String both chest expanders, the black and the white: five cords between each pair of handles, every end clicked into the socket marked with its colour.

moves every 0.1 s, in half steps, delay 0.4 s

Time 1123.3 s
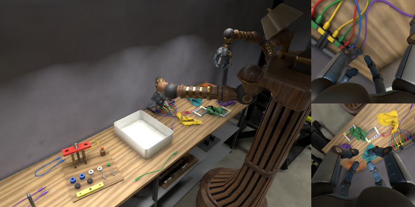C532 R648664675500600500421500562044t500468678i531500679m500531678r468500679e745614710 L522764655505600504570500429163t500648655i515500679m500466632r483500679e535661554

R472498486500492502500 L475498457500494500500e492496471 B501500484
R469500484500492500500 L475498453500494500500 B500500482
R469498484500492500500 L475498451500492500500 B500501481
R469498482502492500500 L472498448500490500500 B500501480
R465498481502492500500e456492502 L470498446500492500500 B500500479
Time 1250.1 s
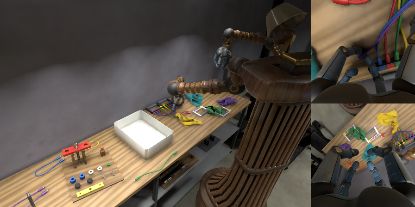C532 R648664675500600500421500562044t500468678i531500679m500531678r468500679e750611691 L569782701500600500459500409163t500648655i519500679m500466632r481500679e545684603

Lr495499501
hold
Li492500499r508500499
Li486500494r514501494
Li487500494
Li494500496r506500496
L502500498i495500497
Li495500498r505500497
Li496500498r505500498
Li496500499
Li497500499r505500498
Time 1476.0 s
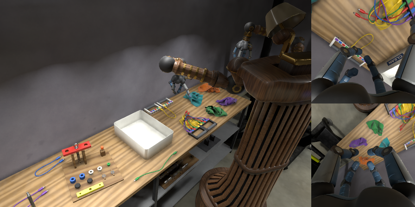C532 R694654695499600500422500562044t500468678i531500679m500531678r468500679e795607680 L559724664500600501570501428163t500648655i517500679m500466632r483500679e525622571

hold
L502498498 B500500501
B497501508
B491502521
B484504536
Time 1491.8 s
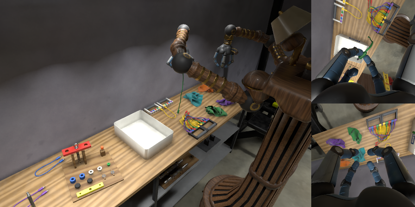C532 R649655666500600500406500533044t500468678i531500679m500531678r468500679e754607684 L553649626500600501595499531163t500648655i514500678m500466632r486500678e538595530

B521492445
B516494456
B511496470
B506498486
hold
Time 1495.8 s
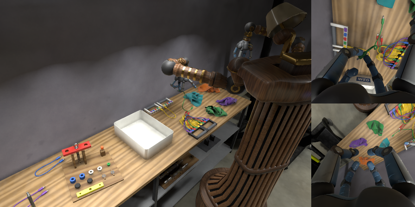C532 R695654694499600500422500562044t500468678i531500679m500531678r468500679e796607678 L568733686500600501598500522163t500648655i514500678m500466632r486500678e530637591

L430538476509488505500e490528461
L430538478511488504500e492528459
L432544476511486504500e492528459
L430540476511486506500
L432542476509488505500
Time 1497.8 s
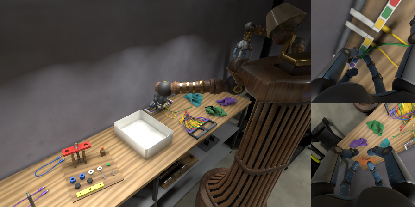C532 R694654694499600500422500562044t500468678i531500679m500531678r468500679e796607678 L519775672488597519586500551163t500648655i514500678m500466632r486500678e524663563

L504496501
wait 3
L502500500
L502502502502500500500
L502504502502500502500
L502504500502500502500
L504506497504500501500
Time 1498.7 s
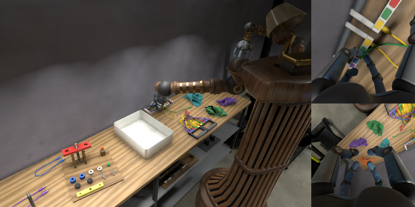C532 R694655694499600500422500562044t500468678i531500679m500531678r468500679e796607678 L519775672488597519586501551163t500648655i514500678m500466632r486500678e524663563

L504508497504500501500
L504508497502500502500
hold
L502510500
L502508500500500500500
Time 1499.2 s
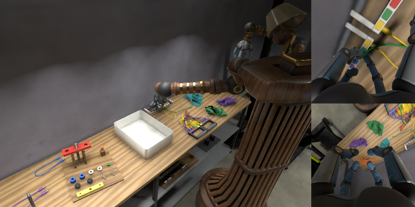C532 R695654694499600500422500562044t500468678i531500679m500531678r468500679e796607678 L519776673487597522586500551163t500648655i514500678m500466632r486500678e524664562

hold
hold
L502510498504500501500
L504512497507500505500
L504510497505500503500r511500494
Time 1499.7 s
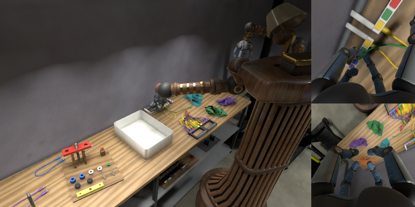C532 R695654694499600500422500562044t500468678i531500679m500531678r468500679e795607679 L519776673486596523586500551163t500648655i515500678m500466632r486500677e524664561

Li485500492r510500495
hold
hold
L502502498
L502496498e499492510
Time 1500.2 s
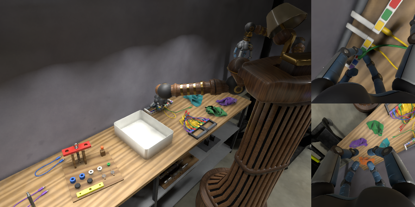C532 R695654694499600500422500562044t500468678i531500679m500531678r468500679e796607679 L519776673484595526586500551163t500648655i516500678m500466632r488500677e524665559

L502492500
L502488500
hold
Lr512500493
Li487500493
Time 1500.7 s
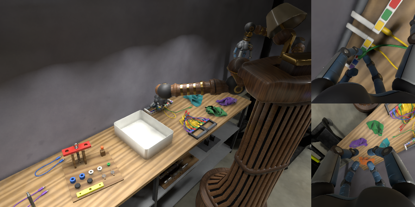C532 R694655694499600500422500562044t500468678i531500679m500531678r468500679e796607679 L519776673484595526586500550163t500648655i516500678m500466632r487500677e524664559

hold
hold
hold
hold
L502500498498496498500
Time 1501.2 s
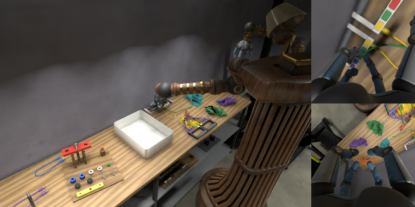C532 R694654694499600500422500562044t500468678i531500679m500531678r468500679e796607678 L519775673484595526586500551163t500648655i515500678m500466632r486500678e524663559

L502502500495494497500
L502504500500496498500
L504504497504500501500
L504504497505500503500
L504506497505500503500
L504508497505500503500
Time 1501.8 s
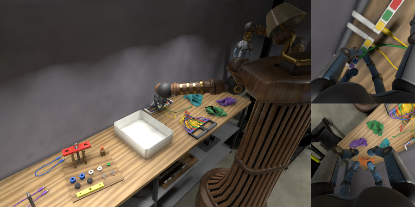C532 R694654694499600500422500562044t500468678i531500679m500531678r468500679e796607678 L519775673485596524585500553163t500648655i515500678m500466632r486500678e524664561

L502510498504500501500
L502508498
Li485500492r510500495
Lr509500495
hold
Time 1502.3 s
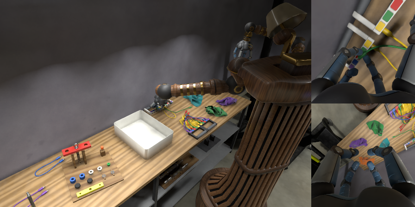C532 R695654694499600500422500562044t500468678i531500679m500531678r468500679e796607679 L519776673483594528585499553163t500648655i515500678m500466632r487499677e524666558

hold
L504502497
L504496497
L502492498
L502488498
hold
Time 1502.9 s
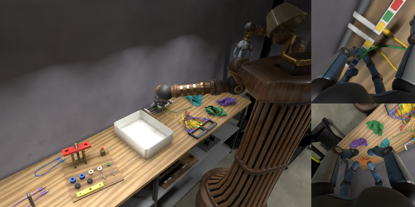C532 R695655694499600500422500562044t500468678i531500679m500531678r468500679e796607679 L519776673483594529585499553163t500648655i516500679m500466632r488500676e524666557

hold
hold
L502496500
hold
hold
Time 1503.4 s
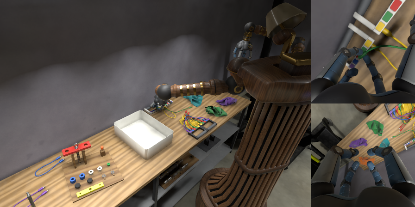C532 R694654694499600500422500562044t500468678i531500679m500531678r468500679e796607679 L519775673483594529585499553163t500648655i515500678m500466632r486499677e524665557

hold
L502500500493500497500e500490528
L500502500489498494500
L502502502
L504504499
L504504497502500502500
L503504495507500503500
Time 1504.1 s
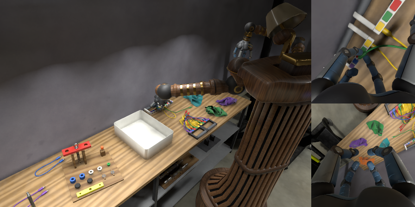C532 R694654694499600500422500562044t500468678i531500679m500531678r468500679e796607678 L519775672484595527585499553163t500648655i515500678m500466632r486499677e524664558

L504506497507500503500
L504508497507500503500
L502510498505500503500
L502510498503500504500
R502500500 L504510497
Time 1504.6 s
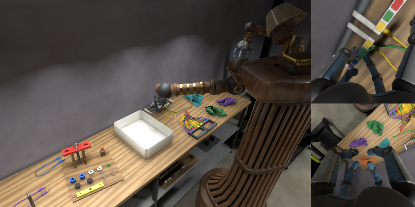C532 R694654694499600500422500562044t500468678i531500679m500531678r468500679e796607678 L519776673485595526584499554163t500648655i515500678m500466632r486499677e524665559

hold
hold
L502504498r509500496
L502498498
L502492498
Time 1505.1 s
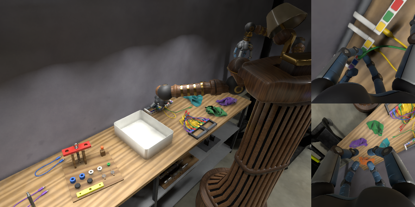C532 R695655694499600500422500562044t500468678i531500679m500531678r468500679e796607679 L519776673482594530584499554163t500648655i515500679m500466632r487499676e524666557

L502488498e499492504
Le499492506
hold
hold
Li487500493
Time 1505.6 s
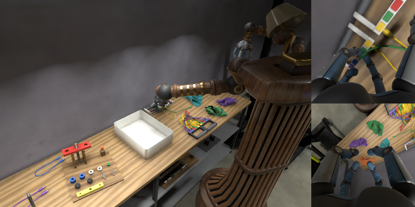C532 R694655694499600500422500562044t500468678i531500679m500531678r468500679e796607679 L519775673482594529584499554163t500648655i514500678m500466632r486499678e524665557

Lr512500494
hold
hold
Li484500490r517501490
hold
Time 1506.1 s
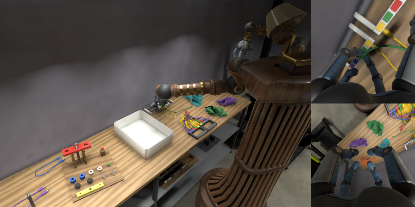C532 R694655694499600500422500562044t500468678i531500679m500531678r468500679e796607678 L519775672482594529584499554163t500648655i514500678m500466632r485499678e524665557

hold
hold
hold
hold
hold
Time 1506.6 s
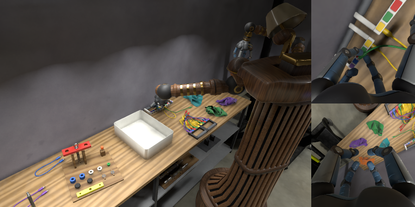C532 R694655694499600500422500562044t500468678i531500679m500531678r468500679e796607678 L519775672482594529584499554163t500648655i513501678m500466632r485499679e524665557

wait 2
L504496497500508500500
L507496495498518500500
L509496493496528501500
L511496492494534501500e498480510
L511496492494536501500e496472517
L511494492494536501500e498480512
L513496492494536499500e499490510
L511496492494536499500e500490512
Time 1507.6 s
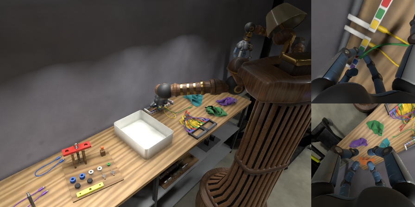C532 R694655694499600500422500562044t500468678i531500679m500531678r468500679e796607678 L521775671487595530592501539163t500648655i513501678m500466632r485499679e524663556

L513496492492536501500e500490514
L513496492492536501500e500490516
L513496492494536501500e500492516
L511496492494536501500e501494518
L511496490494536499500
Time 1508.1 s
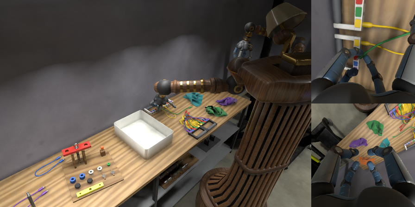C532 R694655694499600500422500562044t500468678i531500679m500531678r468500679e796607679 L524774670496596527600502505163t500648655i513501678m500466632r485499679e523657558

L513496492494536499500
L513496492494536501500
L513496492492536501500
L513496494492536501500
L513500494494534501500e504502524
